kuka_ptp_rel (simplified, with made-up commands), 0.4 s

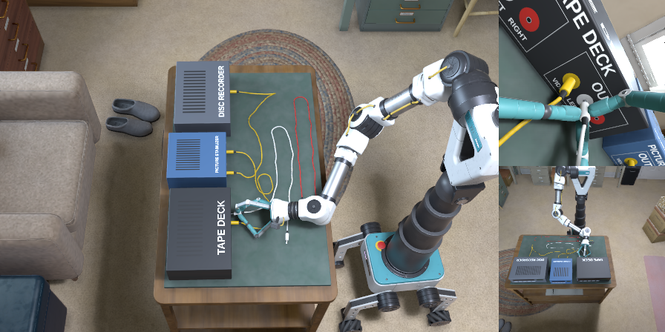R joints 32 15 -73 74 -41 -66 160, 710 -47 44, 93 -19 -32, -1 -87 49, 6, tips 0 -7 165, 12 7 166, -6 4 166. Torso joints 435. Base. Camera 778 775 1785, -7 -50 -86, -99 11 2

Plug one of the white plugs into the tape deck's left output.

PTP_REL {A1 0.08, A2 -0.44, A3 -0.04, A4 -1.44, A5 -0.31, A6 0.74, A7 0.72}
GRIP(0.0)
